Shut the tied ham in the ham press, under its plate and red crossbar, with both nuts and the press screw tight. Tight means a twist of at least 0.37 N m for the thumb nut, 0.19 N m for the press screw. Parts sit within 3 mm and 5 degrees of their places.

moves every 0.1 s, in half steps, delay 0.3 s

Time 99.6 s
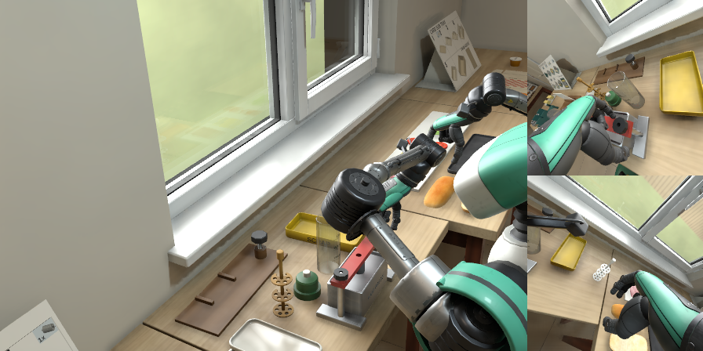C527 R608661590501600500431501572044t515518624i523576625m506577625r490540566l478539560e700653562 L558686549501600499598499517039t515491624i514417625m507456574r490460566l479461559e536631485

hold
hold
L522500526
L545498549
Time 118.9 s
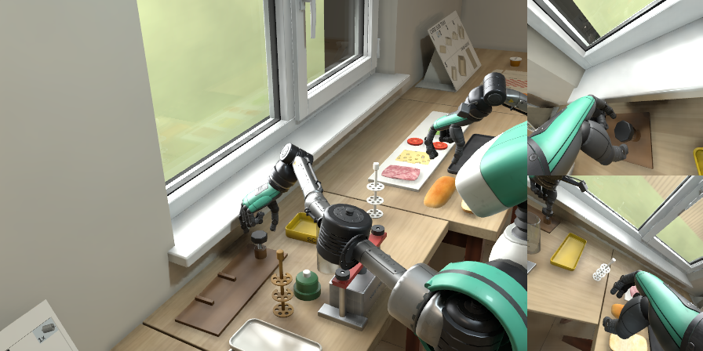C527 R609661590500600500431501572044t515518624i523576625m506577625r490540566l478539560e700652562 L487697570501600498600499505034t514487624i515419625m506456574r490460566l479461560e532651489

hold
L499500498
hold
hold
hold
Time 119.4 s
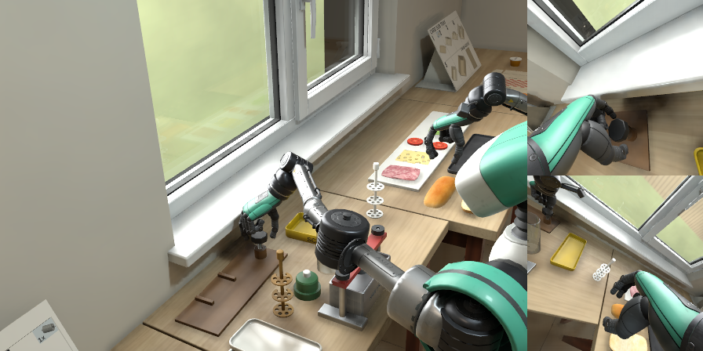C527 R609661590500600500431501572044t515518624i523576625m506577625r490540566l478539560e700652562 L486702570501600499600499505034t514487624i515419625m506456574r490460566l479461560e532654489

L500500500
hold
hold
hold
Lt501494500i500506500
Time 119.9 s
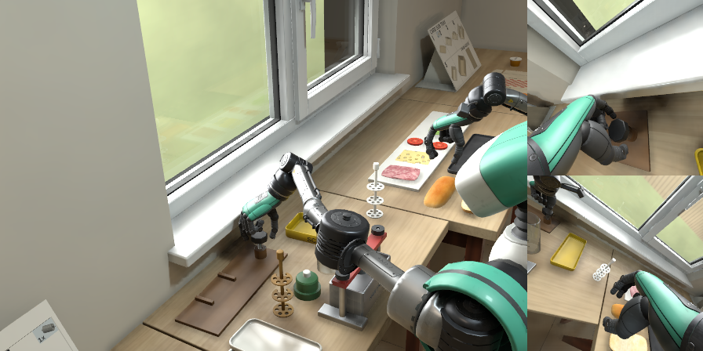C527 R609661590501600500431501572044t515518624i523576625m506577625r490540566l478539560e700652562 L486702570501600498600499505034t514487624i515419625m506456574r490460566l479461560e532654489

L500500500t501489500i500511500
Lt501489500i500512500
Lt500490500i500512500
Lt500499500i500504499
L500498497t500490498i501511497m500500498r500499498l500499498
L502482499t502482496i503519495m500500497r500500497l501500497
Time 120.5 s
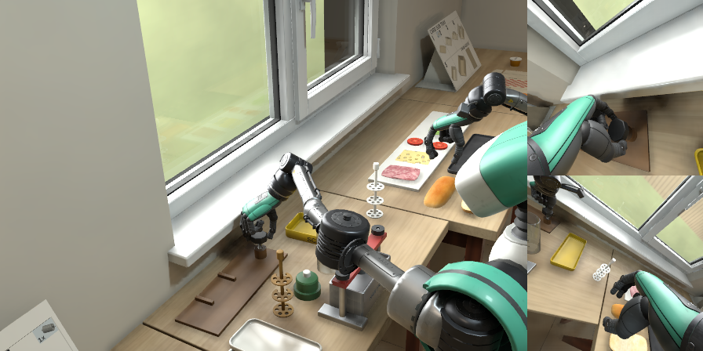C527 R609661590501600500431501572044t515518624i523576625m506577625r490540566l478539560e700652562 L486702570501600498600499505024t515480624i515426626m506456574r490460566l479461560e532654489

L500460500t502479495i503519495
L502444499t502477495i503521495m500500497r500500497l501500497
L505438496m500500497r500500497
L519426486500498500500m500500497l500500498
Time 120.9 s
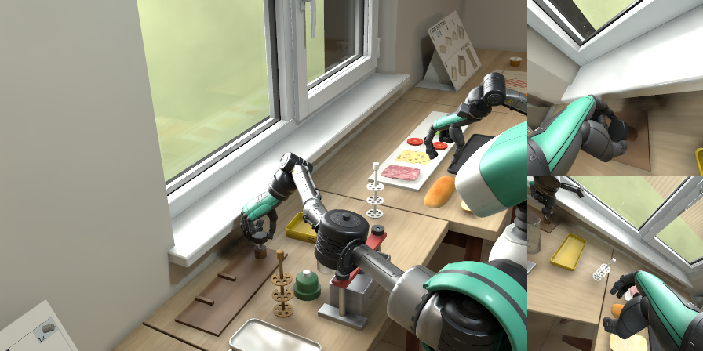C527 R609661590501600500431501572044t515518624i523576625m506577625r490540566l478539560e700652562 L486701570501600498600499505023t515480624i515428625m506456572r490460564l479461558e531654488

L536414474m500500497r500500497l500500498
L551414458500496500500
L564422449500494500500i502522494m500500497r500499497l500499498
L573432444500494500500
